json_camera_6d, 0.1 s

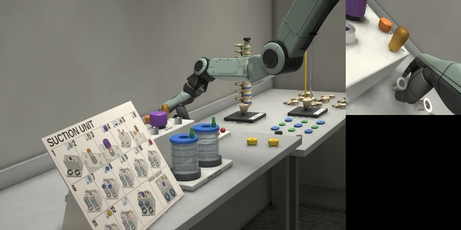R 0 75 2011, 5 98 22, -98 1 18, 30, tips 19 22 148, 20 90 150, 8 53 89, -14 49 79. Base. Camera 568, -4 -98 -22
{"arm": {"position": [0.000, 0.075, 2.011], "rotation": [-0.172, 0.221, -0.960, -0.984, 0.007, 0.178], "gripper": 0.030, "thumb": [0.019, 0.022, 0.148], "index": [0.020, 0.090, 0.150], "middle": [0.008, 0.053, 0.089], "ring": [-0.014, 0.049, 0.079]}, "base": [0.000, 0.000, 0.000]}

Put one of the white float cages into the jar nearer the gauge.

{"arm": {"position": [0.001, 0.075, 2.011], "rotation": [-0.173, 0.222, -0.960, -0.984, 0.006, 0.178], "gripper": 0.030, "thumb": [0.019, 0.023, 0.148], "index": [0.019, 0.089, 0.150], "middle": [0.008, 0.052, 0.089], "ring": [-0.014, 0.049, 0.079]}, "base": [0.000, 0.000, -0.001]}
